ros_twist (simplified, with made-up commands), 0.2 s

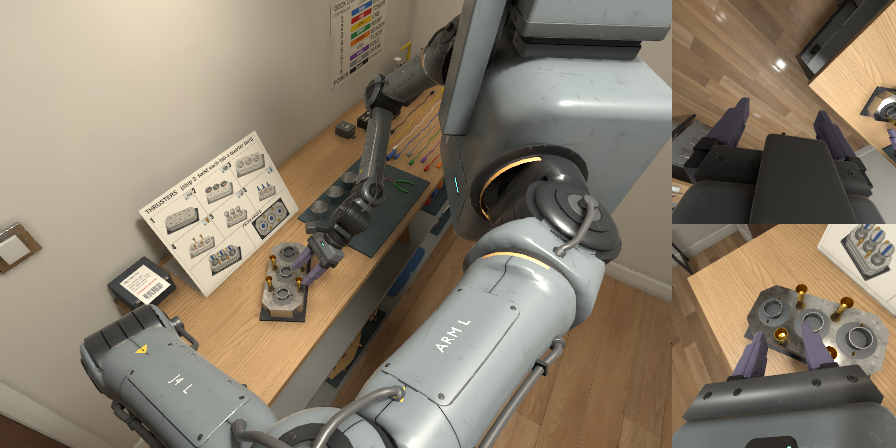R 378 -64 89, 62 38 -69, 54 -84 3, 50. L 480 375 269, 0 0 -100, 0 -100 0, 94. Base. Camera 249 529 951, 5 -67 -74, -100 -7 0

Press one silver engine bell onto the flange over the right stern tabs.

right_twist: {linear: {x: -0.010, y: -0.151, z: 0.096}, angular: {x: -0.53, y: 0.20, z: 0.39}}
right_gripper: {position: 0.073}
left_twist: {linear: {x: 0.000, y: 0.000, z: 0.000}, angular: {x: 0.00, y: 0.00, z: 0.00}}
left_gripper: {position: 0.094}
cmd_vel: {linear: {x: 0.000, y: 0.000}, angular: {z: 0.00}}
